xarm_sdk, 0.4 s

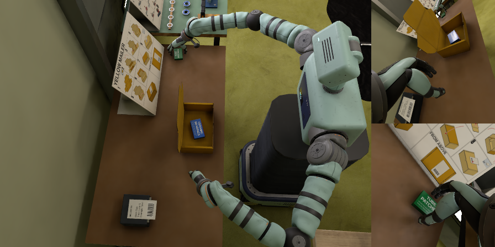R 632 -439 840, 0 0 -100, 99 12 0, 62, tips 13 2 105, 18 77 105, 3 76 105. L 492 295 973, 0 0 -100, -63 78 0, 40, tips 13 -13 104, 18 -66 105, 4 -66 105. Base. Camera 478 605 2183, 6 -42 -90, -100 -6 -4
right.set_servo_cartesian([631.9, -439.1, 840.4, -179.7, -0.1, 97.2])
right.set_gripper_position(650)
right.move_thumb(12.7, 2.1, 104.6)
right.move_index(18.0, 76.6, 105.4)
right.move_middle(3.4, 76.2, 105.3)
left.set_servo_cartesian([491.6, 294.5, 973.5, -180.0, 0.1, -140.9])
left.set_gripper_position(422)
left.move_thumb(13.0, -13.3, 104.4)
left.move_index(18.1, -65.7, 105.3)
left.move_middle(3.6, -66.1, 105.1)
base.move(0.0, 0.0, 0.0)

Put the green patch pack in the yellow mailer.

right.set_servo_cartesian([632.2, -439.4, 832.6, -179.9, 0.0, 97.1])
right.set_gripper_position(613)
right.move_thumb(12.7, 4.1, 104.6)
right.move_index(18.0, 73.6, 105.4)
right.move_middle(3.4, 73.1, 105.2)
left.set_servo_cartesian([491.1, 294.5, 973.7, -179.9, 0.0, -140.9])
left.set_gripper_position(420)
left.move_thumb(13.0, -13.3, 104.5)
left.move_index(18.1, -65.5, 105.3)
left.move_middle(3.5, -66.8, 105.3)
base.move(0.1, 0.2, 0.0)
